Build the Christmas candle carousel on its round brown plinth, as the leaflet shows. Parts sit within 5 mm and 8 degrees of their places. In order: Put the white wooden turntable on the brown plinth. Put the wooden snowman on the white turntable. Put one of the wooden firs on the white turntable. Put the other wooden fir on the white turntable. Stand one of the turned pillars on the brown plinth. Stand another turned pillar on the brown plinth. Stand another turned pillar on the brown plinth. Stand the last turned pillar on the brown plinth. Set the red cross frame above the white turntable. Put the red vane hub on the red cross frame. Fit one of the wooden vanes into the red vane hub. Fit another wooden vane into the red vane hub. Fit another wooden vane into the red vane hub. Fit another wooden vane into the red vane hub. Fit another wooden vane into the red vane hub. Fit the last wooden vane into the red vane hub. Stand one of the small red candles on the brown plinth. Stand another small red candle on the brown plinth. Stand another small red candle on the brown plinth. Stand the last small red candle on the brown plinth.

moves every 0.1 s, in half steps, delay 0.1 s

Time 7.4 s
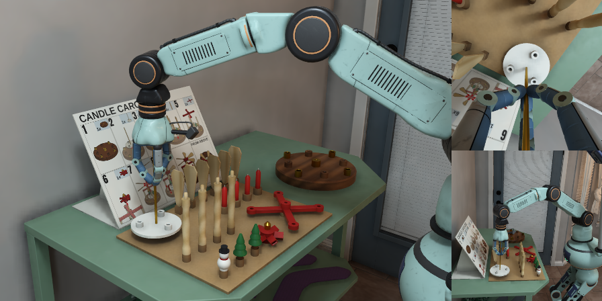C520 R461617518500600500438500421001t500491646i507504646m493504646e543532499

Ri489494493m511494493
hold
R500496500
R500478500
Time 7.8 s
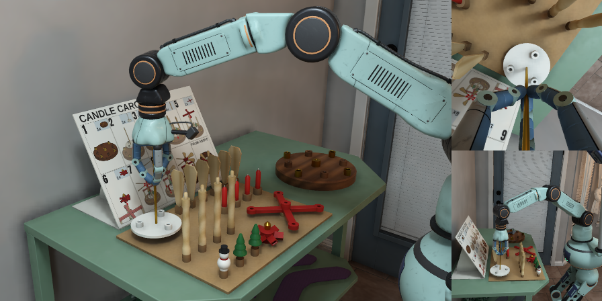C520 R461617518500600500438500421001t500491646i507504646m493504646e543532499

R501456502
R506430506
R515408512
R533400529
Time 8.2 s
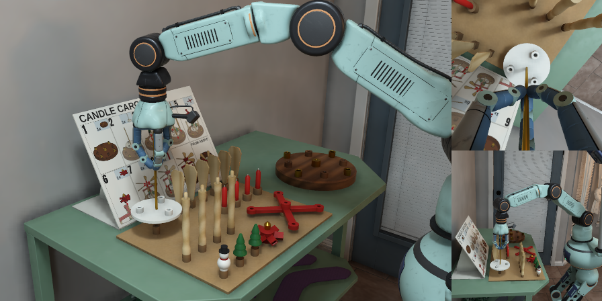C520 R462605518500600500438500421001t500491646i507504646m493504646e544529499

R551402546500498500500
R568414561
R581428572
R588444579500498500500
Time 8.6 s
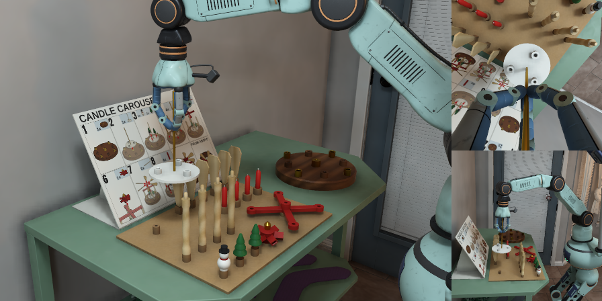C520 R474585529499600500439500421001t500491646i507504646m493504646e554518502

R593458583
R597474585
R598488587501498497500
R598506587
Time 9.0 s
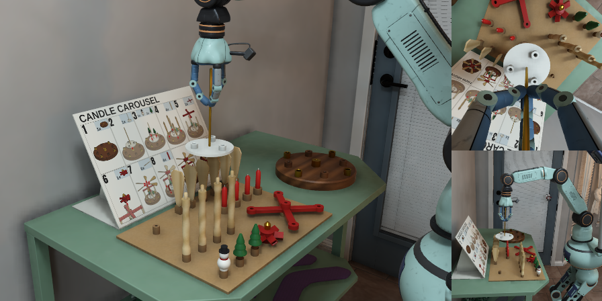C520 R497578550499600500440499420001t500491646i507504646m493504646e572505507

R595522586
R596536588502498499500
R595544586
R593548583
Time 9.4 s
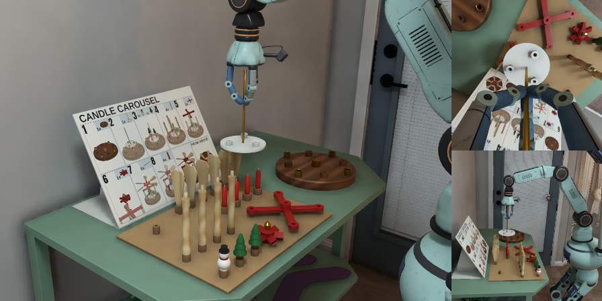C520 R515583567499600500441499419001t500491646i507504646m493504646e579503511

R592546581m510493493
R594544585502498499500
R595538586
R595534586
